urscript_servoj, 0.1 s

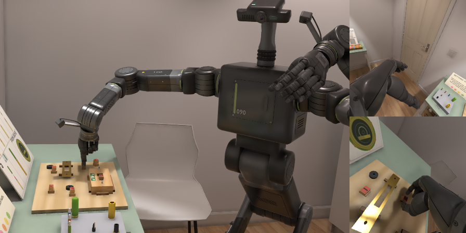R joints 81 71 -97 92 67 -104 150, 368 -533 824, 0 1 -100, -62 -78 0, 14, tips 15 27 124, 15 67 125, 6 44 74, -10 40 66, -21 39 59. L joints 75 58 -27 125 64 -91 95, 468 225 1211, 43 -60 -68, -86 -50 -10, 96, tips 15 12 123, 21 -106 124, 4 -106 125, -13 -107 122, -28 -104 102. Torso joints 268. Camera 1345 562 1320, -80 -56 -21, -59 81 7
servoj([1.4148, 1.2478, -1.6921, 1.5995, 1.1759, -1.8090, 2.6257]) # right
rq_move(218) # right
set_thumb([0.015, 0.027, 0.124]) # right
set_index([0.015, 0.067, 0.125]) # right
set_middle([0.006, 0.044, 0.074]) # right
set_ring([-0.010, 0.040, 0.066]) # right
set_little([-0.021, 0.039, 0.059]) # right
servoj([1.3172, 1.0108, -0.4667, 2.1879, 1.1230, -1.5852, 1.6535]) # left
rq_move(0) # left
set_thumb([0.015, 0.012, 0.123]) # left
set_index([0.021, -0.106, 0.124]) # left
set_middle([0.004, -0.106, 0.125]) # left
set_ring([-0.013, -0.107, 0.122]) # left
set_little([-0.028, -0.104, 0.102]) # left
set_torso([0.268])

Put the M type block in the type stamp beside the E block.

servoj([1.4037, 1.2427, -1.6940, 1.5951, 1.1735, -1.7981, 2.6319]) # right
rq_move(224) # right
set_thumb([0.015, 0.029, 0.124]) # right
set_index([0.015, 0.064, 0.125]) # right
set_middle([0.006, 0.044, 0.073]) # right
set_little([-0.021, 0.040, 0.060]) # right
